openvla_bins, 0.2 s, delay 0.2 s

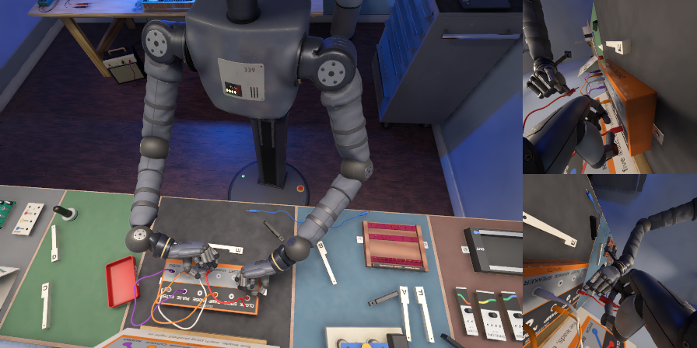R -148 292 749, 52 85 5, 83 -52 20, 0, tips 19 35 106, 19 55 108, 6 45 63, -10 43 56, -22 42 51. L -42 375 797, -27 96 8, 95 28 -16, 7, tips 16 -31 107, 18 -62 108, 7 -45 64, -10 -43 57, -22 -41 52. Base. Camera 944, -6 -46 -88

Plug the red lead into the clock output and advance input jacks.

131 122 137 129 135 142 0 128 128 128 128 128 128 128 128 128 128 128 128 128 128 128 131 115 126 136 128 121 42 128 128 128 128 128 128 128 128 131 128 130 130 128 128 130 128 128 128
